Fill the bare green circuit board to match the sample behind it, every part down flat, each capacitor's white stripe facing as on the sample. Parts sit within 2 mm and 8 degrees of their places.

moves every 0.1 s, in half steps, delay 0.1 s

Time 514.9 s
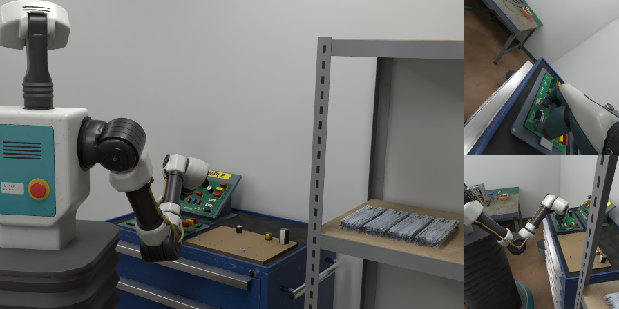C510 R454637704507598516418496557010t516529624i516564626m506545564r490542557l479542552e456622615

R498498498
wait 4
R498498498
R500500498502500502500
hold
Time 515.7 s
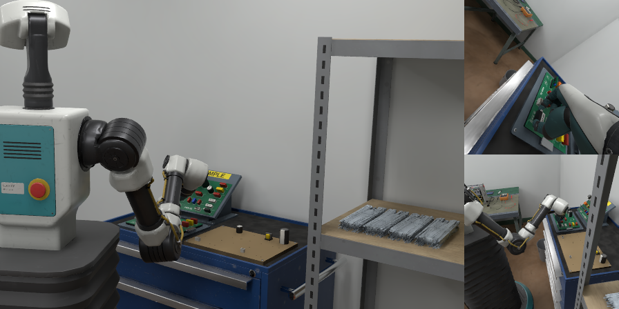C510 R455637704506598517418495557010t516529624i516564626m506545564r490542557l479542552e456623615

R498500498
R496502498
R496504498
hold
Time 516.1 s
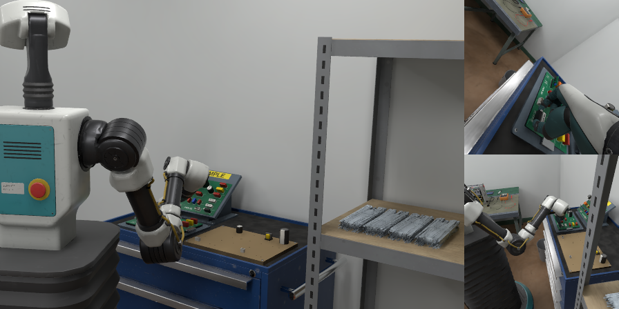C510 R454638704506598517418495557010t516529624i516564626m506545564r490542557l479542552e456623614

hold
hold
R498500498
R498502498
R498502496
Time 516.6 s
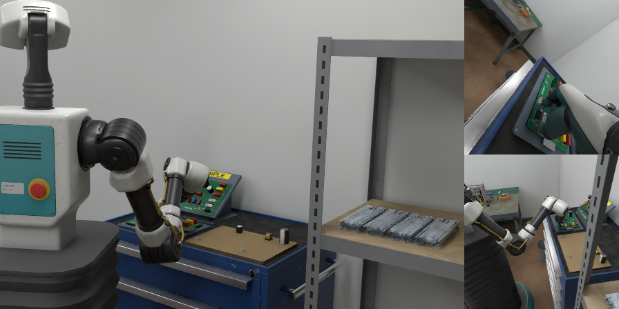C510 R454639704506598517418495557010t516529624i516564626m506545564r490542557l479542552e456623614

hold
hold
hold
Rt501504499i500496499
R498494500t500501500i500499500
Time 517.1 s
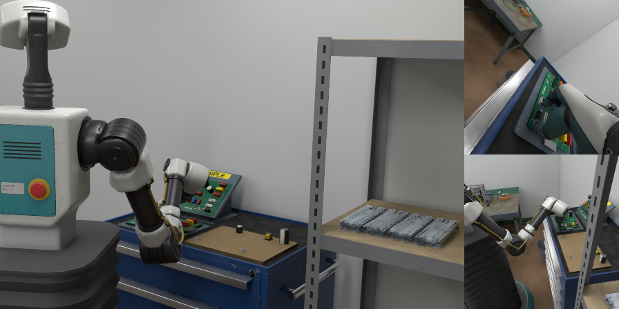C510 R454639704506598517418495557010t516529624i516564626m506545564r490542557l479542552e456623614

Rt500498500i500502500
R498494498t500497500i500503500
R498490496t500498500
R498484498i500502500m500500501r500500501l500500501
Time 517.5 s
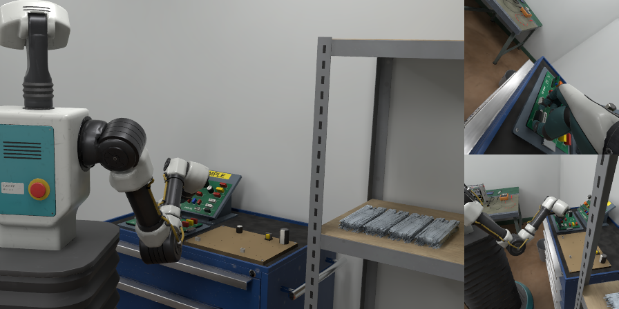C510 R454639704506598517418495557014t516526624i515566626m506545564r490542557l479542552e456623614

R498476498m500501503r500499504
R498472498m500501504l501497503
R498478498m500499506r500500504l501498504
Rm500499504r500501503l500499502
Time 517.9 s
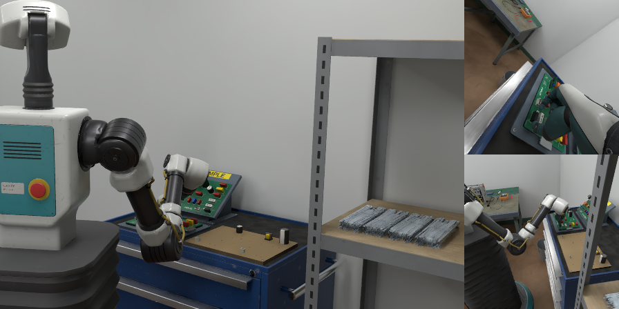C510 R454635704506598518418495557016t515526624i516568626m506545568r490541561l479540554e457622616

Rm500500502r500500502l500500502
Rm500500502r500500502l500500502
Rm500500502
R498494498500502500500t499496500i499504500m500500502r500500502l500500502
R500490500500504500500m500500502r500499501
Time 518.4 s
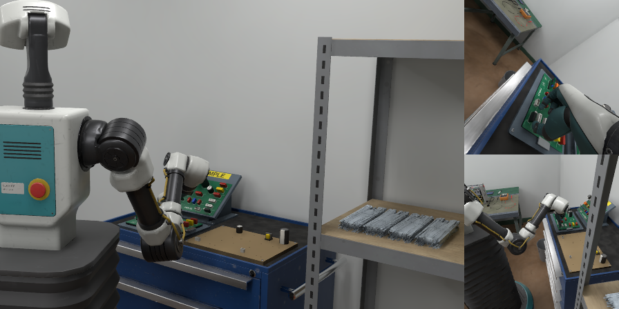C510 R454634704506598517418495557015t515526624i516568626m506544572r490541565l478539558e457622616

R504486500500510500500t500496500r500499501
R510486501500516500500l501500501
R516488500498524500500
R522488501498532500500
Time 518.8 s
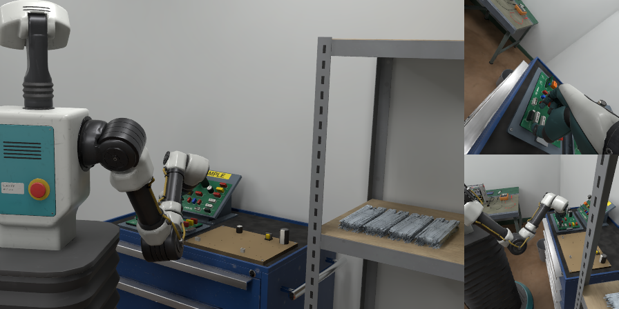C510 R457632705507598516425495566022t515521624i515572626m506544574r490540566l479539560e457622615

R528490501498542502500
R532490502498548502500
R534492502498550502500
R535492504498554502500
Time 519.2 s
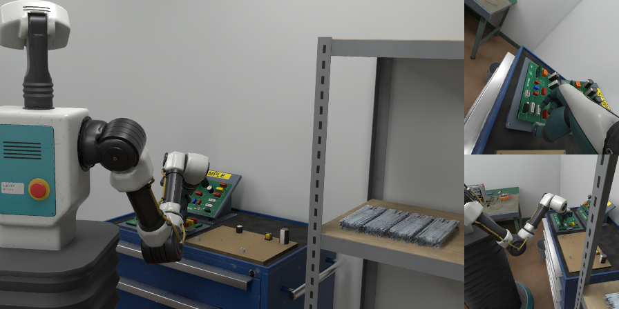C510 R463631705510599512447495584022t515521624i515572626m506544574r490540566l479539560e457623614

R537494504498554502500
R537494506498554502500
R539494504498554502500
R539494504498556502500
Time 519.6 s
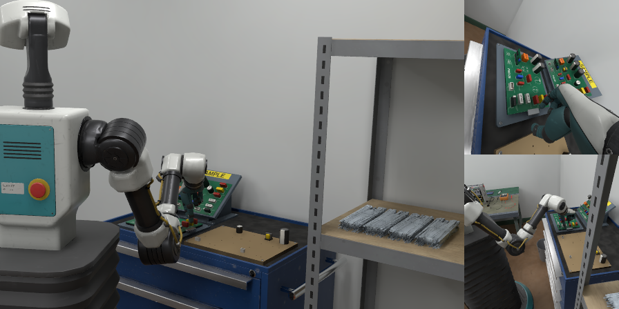C510 R472630706511599506488496599022t515521624i515572626m506544574r490540566l479539560e454623615

R539496504500556502500
R537496504500554502500
R539496504500554502500
R539496504500554502500
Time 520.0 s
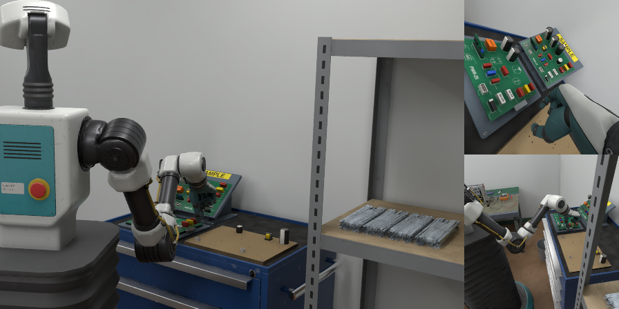C510 R481630707510600501528496596022t515521624i515572626m506544574r490540566l479539560e452622617

R538498502500554502500
R538496502502554502500
R538496502502554502500
R539498504502556502500
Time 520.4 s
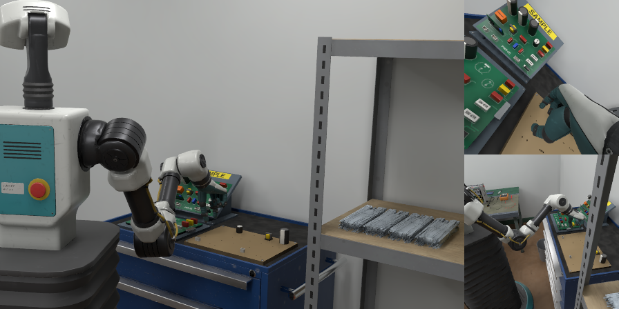C510 R490630708507600499563496578022t515521624i515572626m506544574r490540566l479539560e452620621

R539498504502554502500
R538498502502554502500
R538500502504554502500
R536500502504554502500
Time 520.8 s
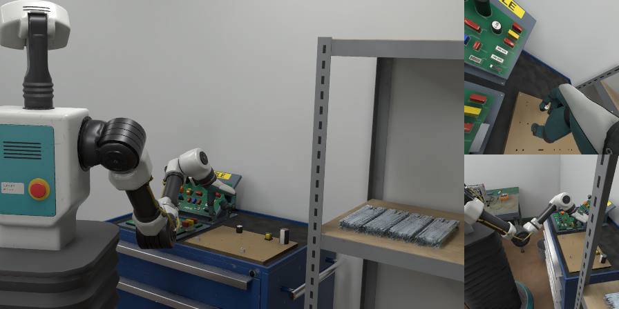C510 R497630709505600498585497552022t515521624i515572626m506544574r490540566l479539560e453615627

R536500502502554500500
R536502502502552500500
R532504500504548500500
R528506499504542500500
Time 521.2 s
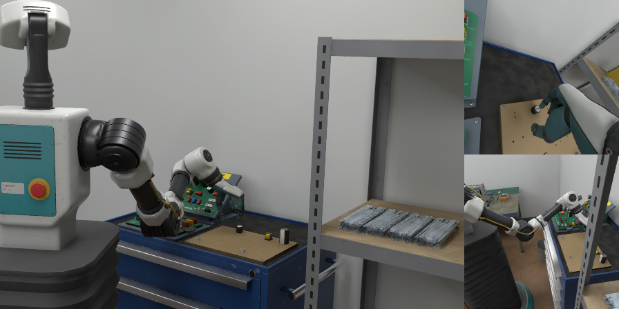C510 R505632710504600498599497516022t515521624i515572626m506544574r490540566l479539560e455609634

R522506500502532500500
R516508500502524500500
R508510499502516500500
R502510498
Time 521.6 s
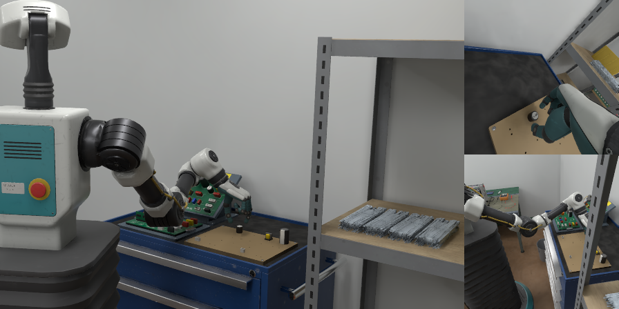C510 R510635710503600500600497492022t515521624i515572626m506544574r490540566l479539560e456604638

R498504498
R498500498
hold
hold
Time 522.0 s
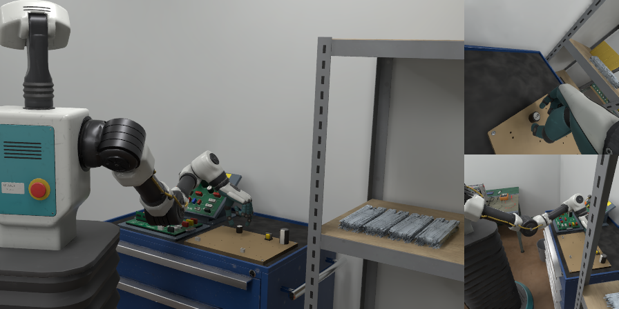C510 R510636710503600500600497492022t515521624i515572626m506544574r490540566l479539560e456605638

hold
R498508498t500505500i500493500
R498518498
R496516496t500505500i501493499
R496506498t500504500i501493499
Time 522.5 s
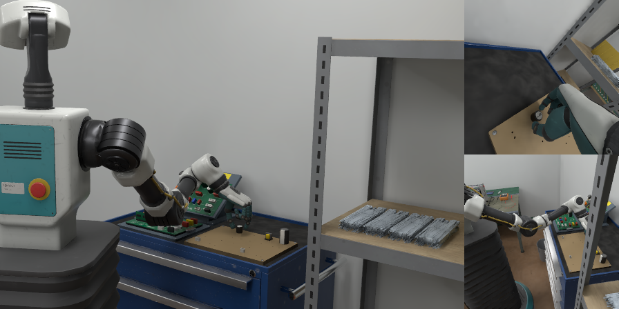C510 R510639710503600500600497492013t515527624i516565625m506544574r490540566l479539560e456605637

Rt500504500
Rt500504500i500496500
Rt500501500i500499500
Rt500505498i500494498m500500498r500500498l500500498
Rt501506498i501493498m500500497r500500497
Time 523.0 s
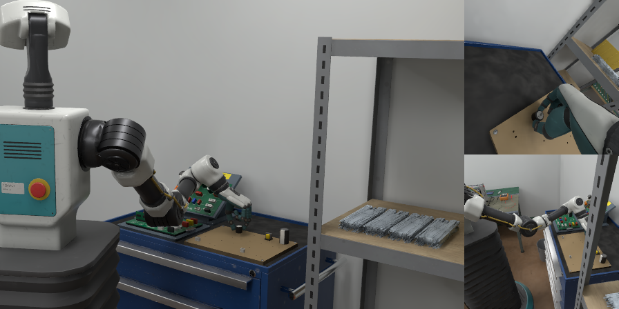C510 R510639710503600500600497492010t515528624i515562625m506544573r490540566l479539559e456605637

Rt500508498i501492498m500500497r500500497l501500497
R498488498m500500497r500500497
R498480498m500500497r500500497l501500498
R492470499500494500500m500500497r500500497l500500498
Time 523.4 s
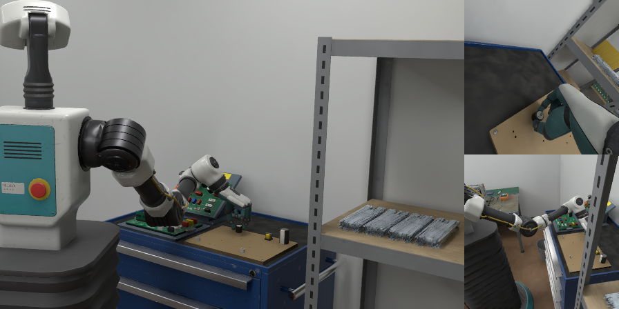C510 R510638710503600500600497492009t515529624i515561625m506544569r490540562l479539556e456605637

R484466502500488500500m500500497r500500497l500500498
R472466505500478500500
R463472510500470500500m500500497r500501498l500501498
R455478513500462500500
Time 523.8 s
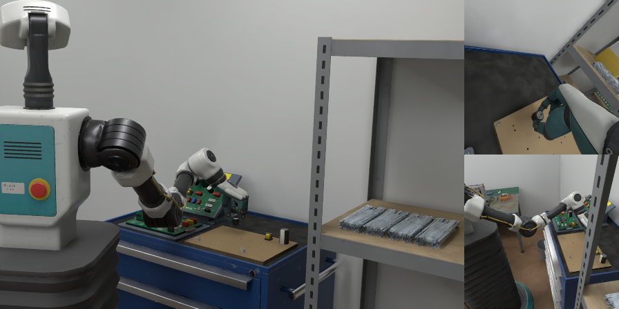C510 R504632712503600500599497510009t515529624i515561625m506544566r490540559l479540553e454607636

R449482516500456500500
R445486516500452500500
R443490516500452500500r500502499l500501499
R444492518500452500500
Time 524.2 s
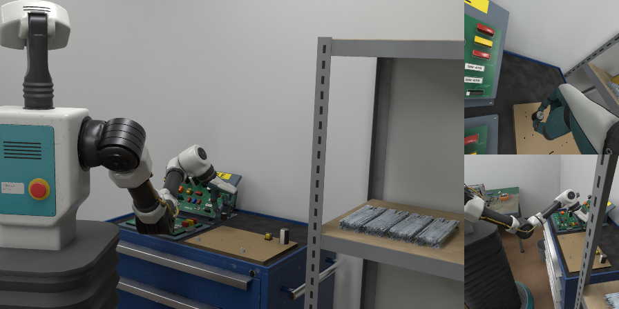C510 R495630716503600501592497539009t515529624i515561625m507544565r490541558l479541552e449611633

R444494518502452500500
R443494516502452500500
R443496516500452500500
R444496518500452500500
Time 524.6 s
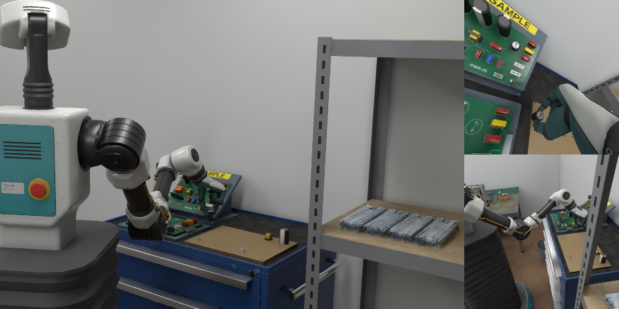C510 R482629720503600502570497571009t515529624i515561625m507544565r490543557l478541552e444614631

R444498518500452500500
R443500516500452500500
R443500516500452502500
R445502516500452502500
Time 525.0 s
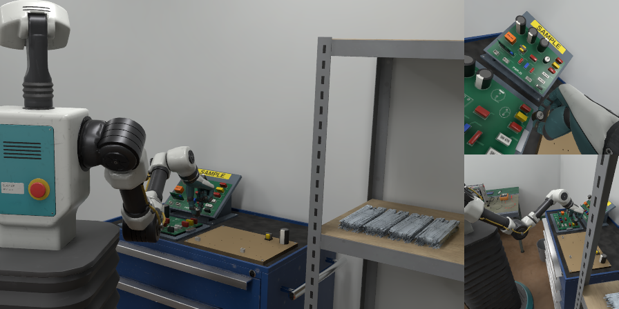C510 R472630724502600502545497589009t515529624i515561625m507544565r490543557l478541552e441614630

R449502516502456500500
R453506513502460500500
R459508511500466500500
R469512508500474502500
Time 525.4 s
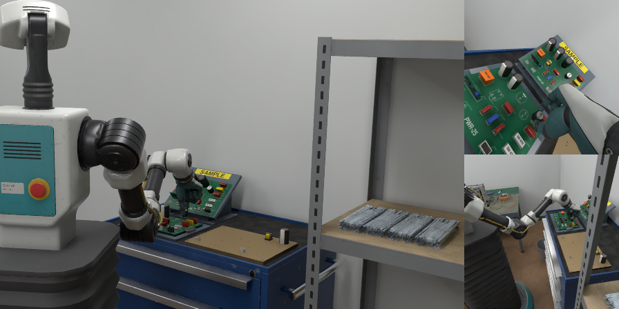C510 R461632727501600503515497599009t515529624i515561625m507544565r490543557l478541552e440614631

R477514507500482502500
R488516501500490500500
R494512499
R498506498
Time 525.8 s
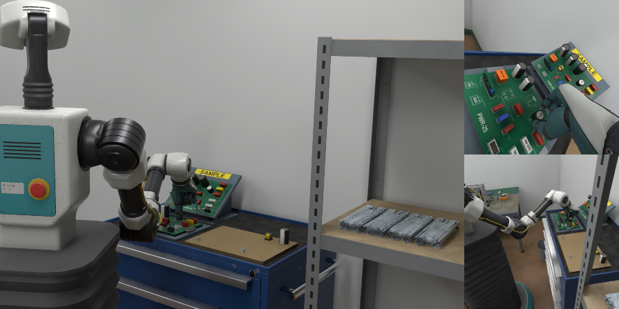C510 R459636728500600503508497600009t515529624i515561625m507544565r490543557l478541552e439615630

R498500498
hold
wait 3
Rt502507499
hold
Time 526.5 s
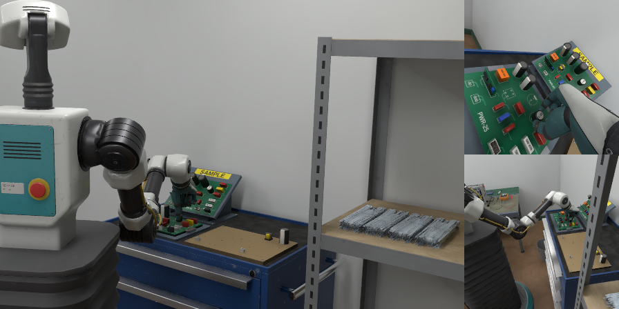C510 R459636728500600503508497600009t515529624i515561625m507544565r490543557l478541552e439615630

hold
R498498500504504502500
R498500500506506501500
R498502498
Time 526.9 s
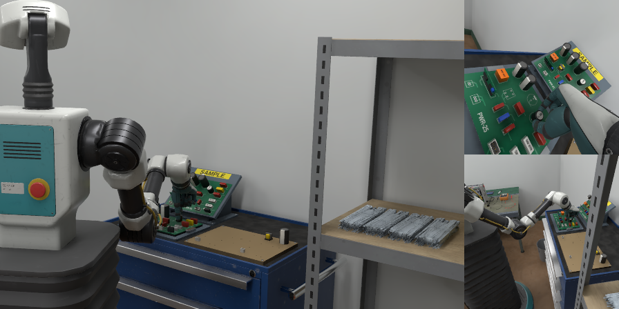C510 R459636729500600505510495599009t516529625i515561625m507544565r490543557l478541552e439615629

R500500498
R498498498
R496498498
R496498498
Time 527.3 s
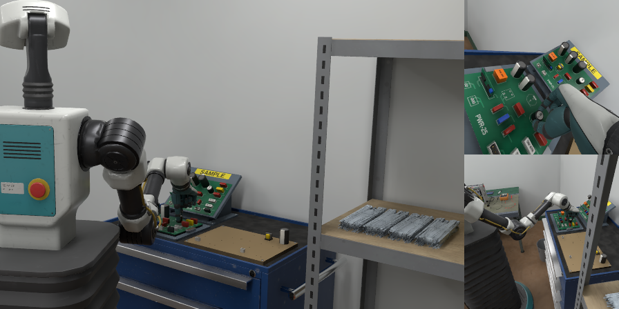C510 R459637729500600506511494599009t516529625i515561625m507544565r490543557l478541552e439616629

R500498498t500508498
hold
R498500498
hold
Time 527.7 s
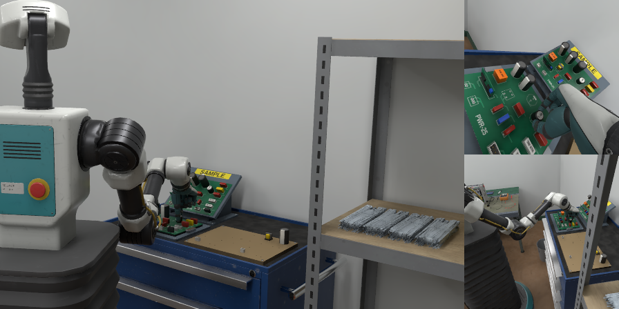C510 R460637729500600506511494599009t516529624i515561625m507544565r490543557l478541552e439616629

hold
hold
R498496498500502500500
R498492496
R498490498
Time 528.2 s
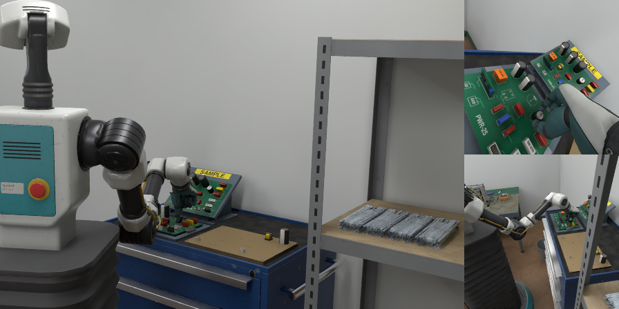C510 R459637729500600506512494599009t516529624i515561625m507544565r490543557l478541552e439616629

hold
hold
hold
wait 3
R498496498498496500500t499507499
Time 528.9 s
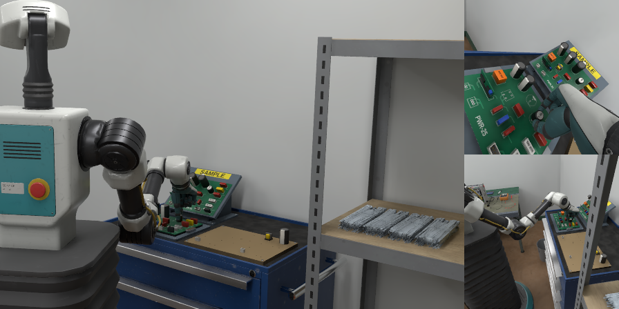C510 R459636729500600506512494599009t516529624i515561625m507544565r490543557l478541552e439615629

R498498498498494498500
R500498498498494498500
R500500498
R498498498
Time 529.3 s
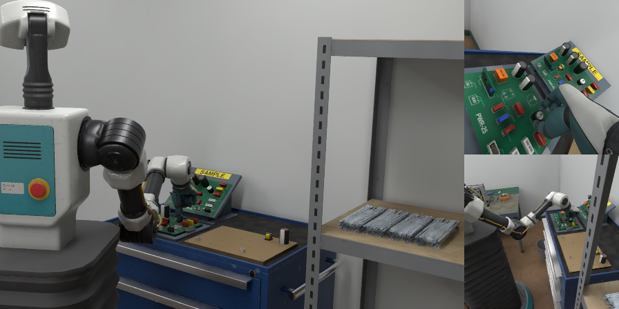C510 R460637729500600504508496600009t514529625i515561625m507544565r490543557l478541552e440615630

hold
Rt501507498
R498498496
hold
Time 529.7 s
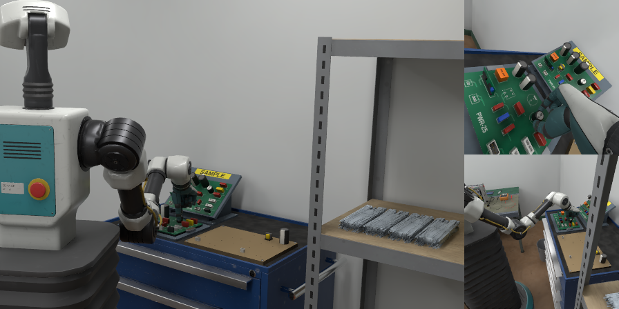C510 R460637728500600504508496600009t514529625i515561625m507544565r490543557l478541552e440615630

R498500498
hold
hold
R498494498
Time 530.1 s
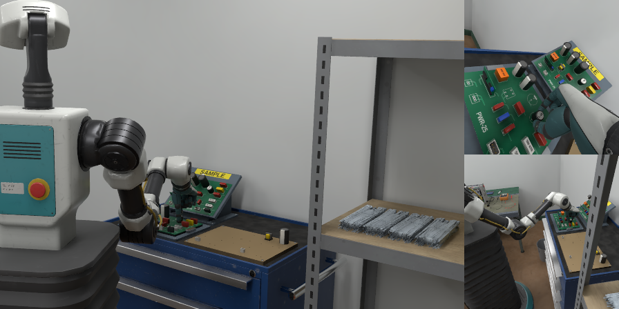C510 R460637728500600504508496600009t514529624i515561625m507544565r490543557l478541552e440615630

R498492498
R498490498
Rt502507498
hold
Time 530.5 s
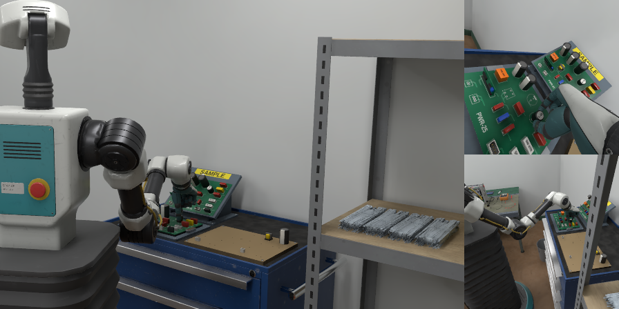C510 R460636728500600504508496600009t514529624i515561625m507544565r490543557l478541552e440615630

hold
hold
hold
hold
R496498498500504500500
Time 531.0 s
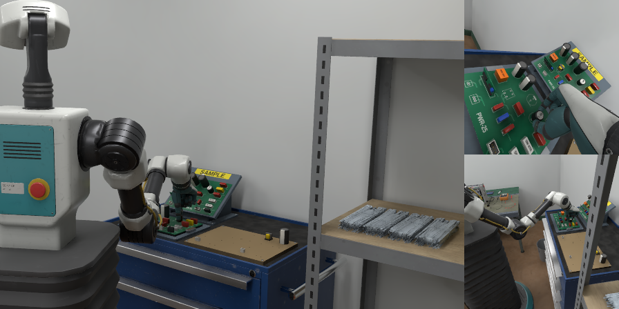C510 R460636728500600504508496600009t515529624i515561625m507544565r490543557l478541552e440615630

R496498498502506500500
R498500498
hold
R498500498
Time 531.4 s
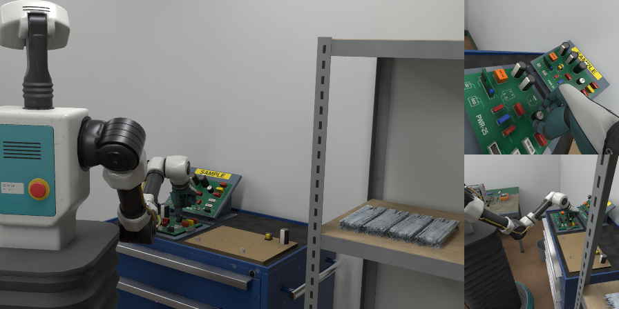C510 R459637729500600505511495599009t515529624i515561625m507544565r490543557l478541552e439615629

hold
hold
hold
R498498496
hold
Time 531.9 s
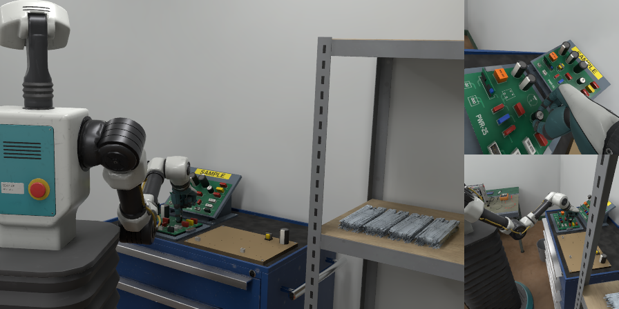C510 R459637729500600505511495599009t515529624i515561625m507544565r490543557l478541552e439615629

R498498498
hold
hold
hold
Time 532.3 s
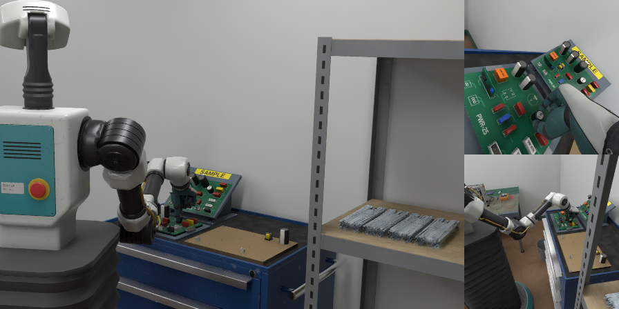C510 R459637729500600505511495599009t515529624i515561625m507544565r490543557l478541552e439615629

R498500498
R498502498
hold
R498498498500502500500
hold
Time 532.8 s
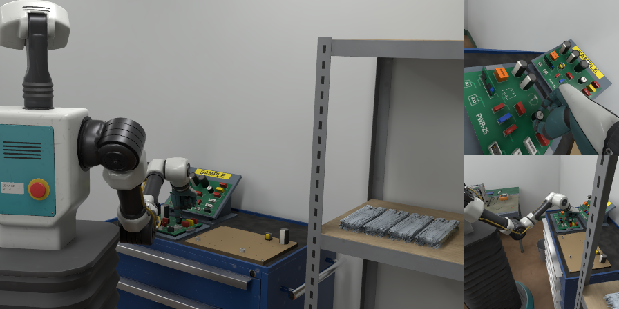C510 R459638729500600505511495599009t515529624i515561625m507544565r490543557l478541552e439616629

R498498498500500500500
hold
hold
hold
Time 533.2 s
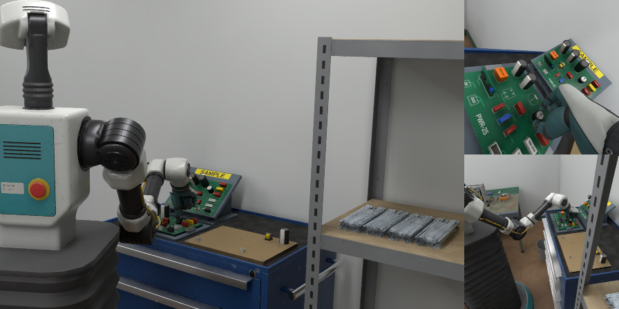C510 R459638729500600505511495599009t515529624i515561625m507544565r490543557l478541552e439616629

R498496498t500505499i501494498
R498494498t500502500i500498500
Rt500499500i500501500
R498494496t500497500i500503500
R498488496t500495500i500505500
